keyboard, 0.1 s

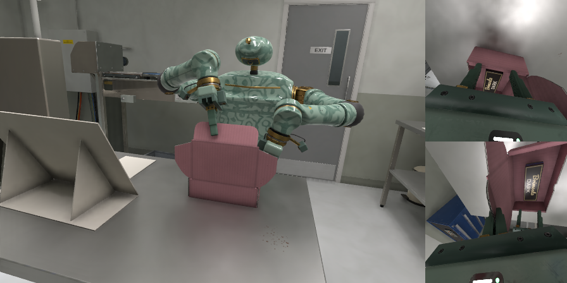R 13 177 716, 16 90 -41, 23 37 90, 2. L 164 321 752, -29 95 7, -25 0 -97, 62. Base. Camera 400, 1 28 96, 100 -4 0

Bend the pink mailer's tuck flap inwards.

R> f2 k4 j1 x2
